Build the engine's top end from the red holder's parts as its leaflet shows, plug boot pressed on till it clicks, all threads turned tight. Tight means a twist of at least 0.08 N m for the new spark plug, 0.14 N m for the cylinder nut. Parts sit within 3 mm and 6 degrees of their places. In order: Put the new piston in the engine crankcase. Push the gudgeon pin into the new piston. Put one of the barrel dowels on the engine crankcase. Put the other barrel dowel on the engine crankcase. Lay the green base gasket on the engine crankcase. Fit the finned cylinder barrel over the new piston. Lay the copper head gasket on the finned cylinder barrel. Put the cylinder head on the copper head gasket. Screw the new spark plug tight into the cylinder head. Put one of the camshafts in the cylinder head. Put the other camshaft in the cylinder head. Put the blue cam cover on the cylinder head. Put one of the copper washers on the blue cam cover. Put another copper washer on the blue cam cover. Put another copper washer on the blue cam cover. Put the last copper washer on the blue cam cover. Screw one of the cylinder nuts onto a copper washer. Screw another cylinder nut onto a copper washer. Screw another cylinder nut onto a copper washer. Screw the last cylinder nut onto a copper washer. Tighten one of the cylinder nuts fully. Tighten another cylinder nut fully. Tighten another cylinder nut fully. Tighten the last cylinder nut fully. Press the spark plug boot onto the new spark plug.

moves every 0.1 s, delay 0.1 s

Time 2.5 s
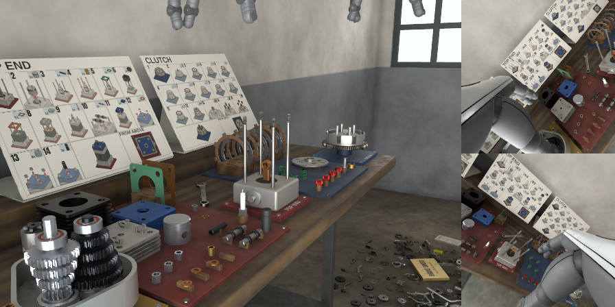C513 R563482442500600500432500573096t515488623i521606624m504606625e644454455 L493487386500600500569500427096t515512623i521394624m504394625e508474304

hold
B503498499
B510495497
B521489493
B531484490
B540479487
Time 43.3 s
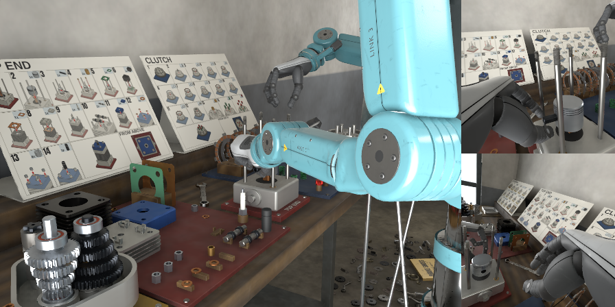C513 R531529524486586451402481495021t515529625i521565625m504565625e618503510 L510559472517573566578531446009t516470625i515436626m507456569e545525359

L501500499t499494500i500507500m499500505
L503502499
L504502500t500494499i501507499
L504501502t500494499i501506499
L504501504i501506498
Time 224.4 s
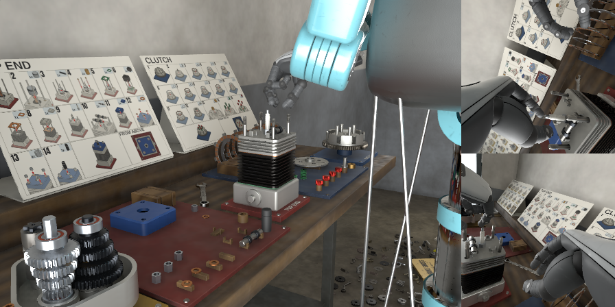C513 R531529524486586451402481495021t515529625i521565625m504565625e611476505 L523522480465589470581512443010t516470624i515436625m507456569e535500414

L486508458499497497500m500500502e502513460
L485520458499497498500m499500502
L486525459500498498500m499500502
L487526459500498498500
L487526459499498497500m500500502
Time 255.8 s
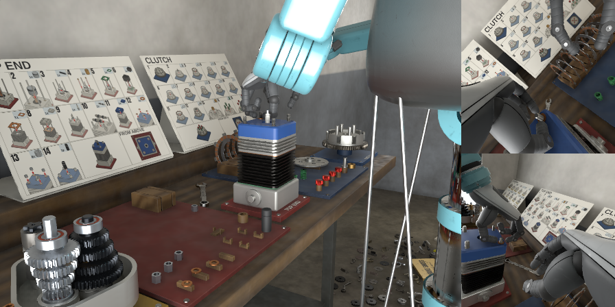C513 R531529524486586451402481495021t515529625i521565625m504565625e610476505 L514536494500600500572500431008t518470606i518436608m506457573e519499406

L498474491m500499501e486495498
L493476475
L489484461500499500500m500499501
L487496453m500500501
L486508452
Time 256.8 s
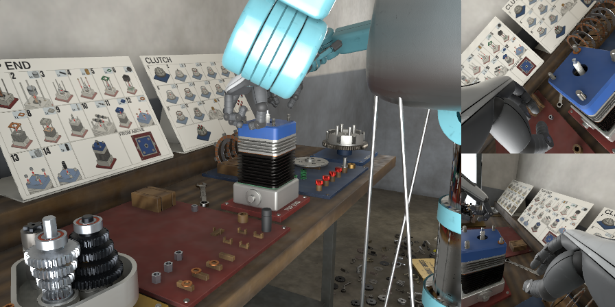C513 R531529524486586451402481495021t515529625i521565625m504565625e610476505 L503539456500600500574500432008t518470606i518436608m506457574e509494366

L488529457e495480458
L488529458500499500500e497480462
L489528458
L488528457
L488529457
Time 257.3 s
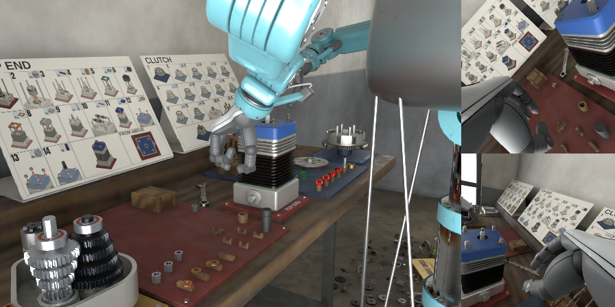C513 R531529524486586451402481495021t515529625i521565625m504565625e611476505 L497555432500600500574500433008t518470606i518436608m506457574e507483346

L488529457500499500500
L489527459
L490525462
L491522468
L493517474
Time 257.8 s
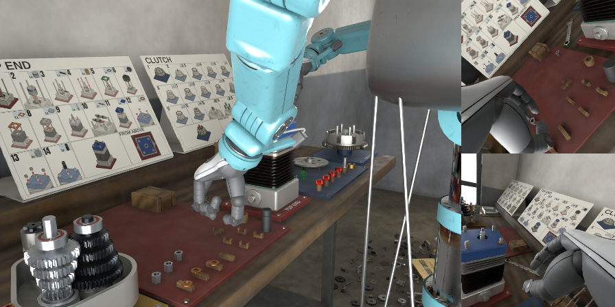C513 R531529524486586451402481495021t515529625i521565625m504565625e611476505 L491569411500600500574500433008t518470606i518436608m506457574e510476336

L496511483
L498505493
hold
hold
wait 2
L499511500e502506505
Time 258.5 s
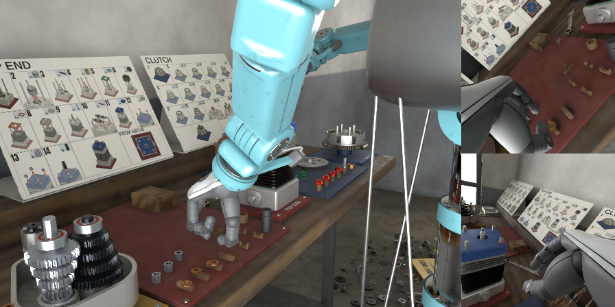C513 R531529524486586451402481495021t515529625i521565625m504565625e611476505 L490572407500600500575500433008t518470606i518436608m506457574e511476335

L498522499e506513509
L499524499
L500519500
L500511500
hold
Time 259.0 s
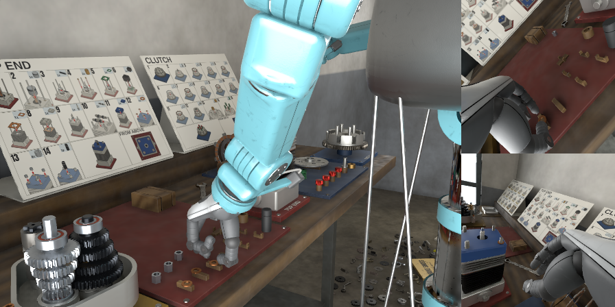C513 R531529524486586451402481495021t515529625i521565625m504565625e610476505 L490581407500600500575500433008t518470606i518436607m506457574e515482339

hold
Lt500497501i500502501
Lt500495501i500504501
Lt500495500
L500501499i501505500
Li501505500
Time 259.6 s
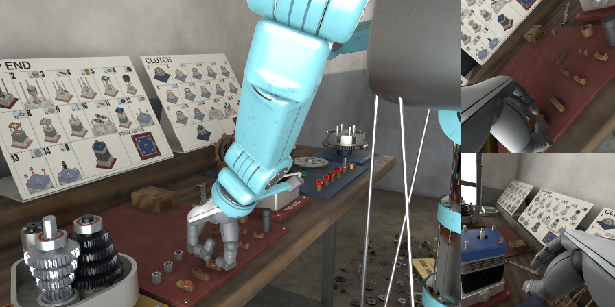C513 R531529524486586451402481495021t515529625i521565625m504565625e610476504 L490581407500600500575500433003t518466606i518439608m506457574e515482339

L501500499t500502500i500501500
Lt500501499i500502499m500500499
L501501499t500498498i500503498m500500497
L500501500t501494497i501506497
Lm500500497
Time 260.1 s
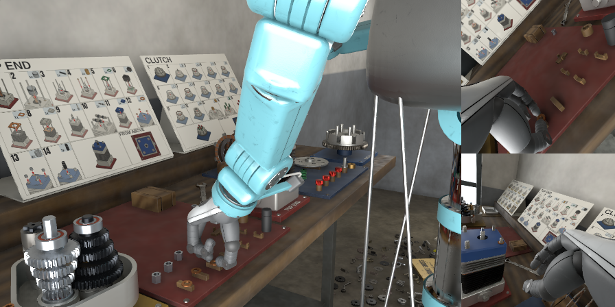C513 R531529524486586451402481495021t515529625i521565625m504565625e610476504 L490581407500600500575500433003t518467606i518441607m506457572e515482339

Lm500500497
Lm500500497
Lm500500497
L500499500m500500497
L500490502500499500500
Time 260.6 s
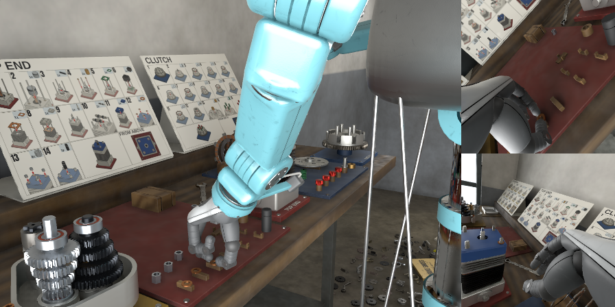C513 R531529524486586451402481495021t515529625i521565625m504565625e610476504 L490581407500600500575500433003t518467606i518441607m506456567e515482339

L500480506500498500500t500495498i501505498m500500497
L503473516500497500500t500497499i501503499
L506470526500496500500t500498499i500502499m500499499
L507469534500496500500
L508469538500496500500m500499501
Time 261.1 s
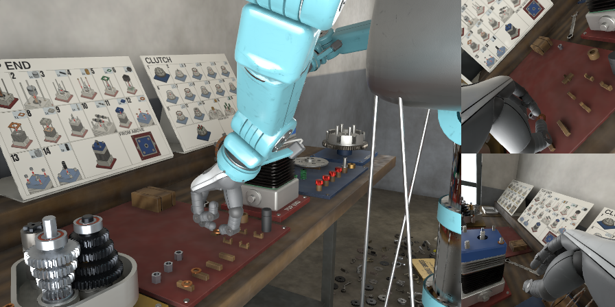C513 R531529524486586451402481495021t515529625i521565625m504565625e610476504 L492567417500600500578500438003t518467606i518441608m506456565e511480339

L508470540500495500500t500497499i501503499
L508470540500495500500m500500502e498517524
L508470540500495500500
L508470540500495500500
L508470540500495500500
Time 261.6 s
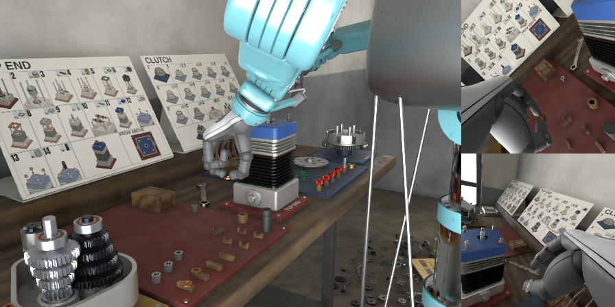C513 R531529524486586451402482495021t515529625i521565625m504565625e610476505 L496551439500600500584500446003t518467607i519442608m506456567e511490353

L508470540500496500500
L508470539500496500500
L508470540500495500500
L509473541500495500500
L509477542500495500500e505509553
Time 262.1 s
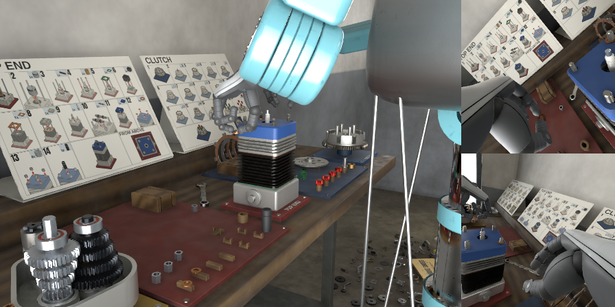C513 R531529524486586451402482495021t515529625i521565625m504565625e610476505 L501535461500600500588500453003t518467607i519442608m506456567e515499377

L508486542500495500500e506505551
L508494540500496500500e509502545
L507500532500497500500t500496498i500504498m500500499
L505503524500497500500m500500498
L503503513t500495498i500505498m500500497
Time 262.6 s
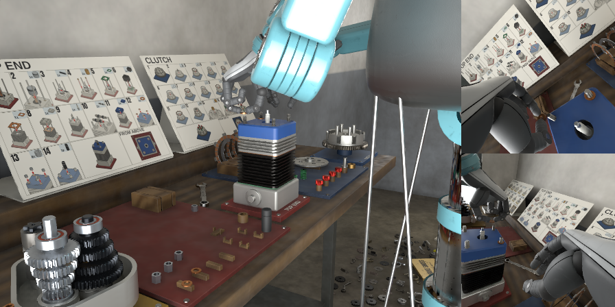C513 R531529524486586451402481495021t515529625i521565625m504565625e611476505 L504532479500600499592499460003t518467607i518442608m506456566e519501399

Lt501496498i501504498
Lt500497499i500503499
Lm500500501
Lm500500502
hold
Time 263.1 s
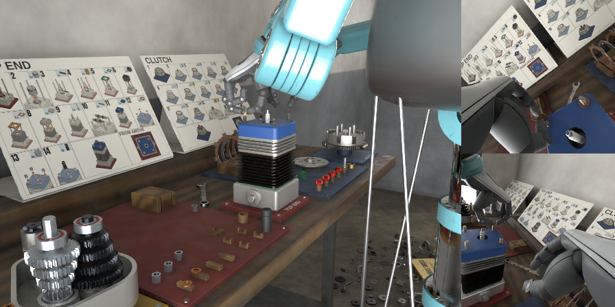C513 R531529524486586451402481495021t515529625i521565625m504565625e611476505 L505532480500600500592500460003t518467607i518442608m506456565e519500399

L499501499
L498502498
L498503498
L499505499
L500506499
L500506499
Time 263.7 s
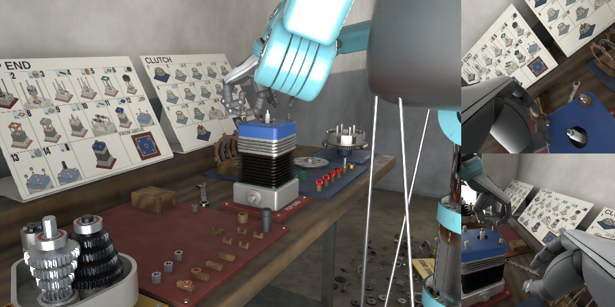C513 R531529524486586451402481495021t515529625i521565625m504565625e611476505 L504533480500600500592500460003t517466606i518441608m506456566e519501398

L500500500i501504497m500500501
hold
Lm500500499
Lm500500499
hold
